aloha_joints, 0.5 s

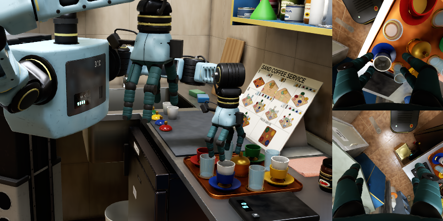R joints 149 52 -123 99 125 -102 -50, 423 -268 334, 0 0 -100, 0 100 0, 112, tips 19 -66 131, 19 66 131, -19 66 131, -19 -66 131. L joints 77 40 -74 101 -99 99 128, 475 144 109, 0 0 -100, 37 93 0, 59, tips 19 38 131, 19 -37 131, -19 -37 131, -19 38 131. Torso joints 735. Base. Camera 709 -939 526, -35 90 -27, 93 37 3
[1.345, 0.693, -1.287, 1.769, -1.721, 1.733, 2.234, 0.53, 0.019, 0.038, 0.131, 0.019, -0.037, 0.131, -0.019, -0.037, 0.131, -0.019, 0.038, 0.131, 2.597, 0.913, -2.144, 1.728, 2.182, -1.775, -0.869, 1.00, 0.019, -0.066, 0.131, 0.019, 0.066, 0.131, -0.019, 0.066, 0.131, -0.019, -0.066, 0.131, 0.735, 0.000, 0.000, 0.000]

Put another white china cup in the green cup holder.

[1.270, 1.174, -1.204, 2.107, -1.626, 1.705, 2.105, 0.54, 0.019, 0.038, 0.131, 0.019, -0.038, 0.131, -0.019, -0.038, 0.131, -0.019, 0.038, 0.131, 2.597, 0.912, -2.145, 1.728, 2.181, -1.774, -0.869, 1.00, 0.019, -0.066, 0.131, 0.019, 0.066, 0.131, -0.019, 0.066, 0.131, -0.019, -0.066, 0.131, 0.735, 0.000, 0.000, 0.000]
